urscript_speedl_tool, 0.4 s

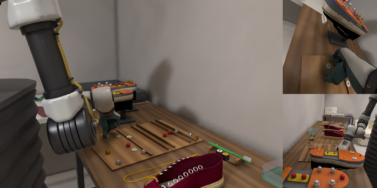R -149 406 924, 0 100 0, 5 0 100, 17, tips 17 24 106, 17 69 107, 7 44 75, -10 41 66, -21 39 59. Base. Camera 418, 0 24 97, 100 1 0

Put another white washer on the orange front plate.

speedl(in_tool([-0.001, 0.001, 0.017, 0.00, 0.00, 0.00]), a=5)
rq_move(208)
set_thumb([0.000, 0.000, 0.000])
set_index([0.000, 0.000, 0.000])
set_middle([0.000, 0.000, 0.000])
set_ring([0.000, 0.000, 0.000])
set_little([0.000, 0.000, 0.000])
set_base([0.000, 0.000, 0.000])
